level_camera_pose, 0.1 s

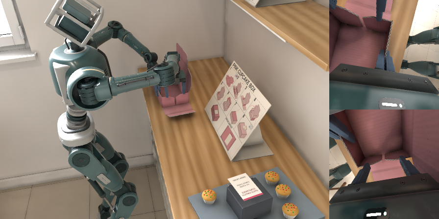R -5 906 1526, 1 100 1, 96 -1 27, 83. L -99 939 1582, 15 83 -54, -96 0 -26, 3. Base. Camera 984, -4 55 83, 100 7 0
R499726631501600501596499527083 L475735645515583446404500474003 B500500500

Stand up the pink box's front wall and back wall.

R497730631499600500596501528084 L473726655514583447403501476018
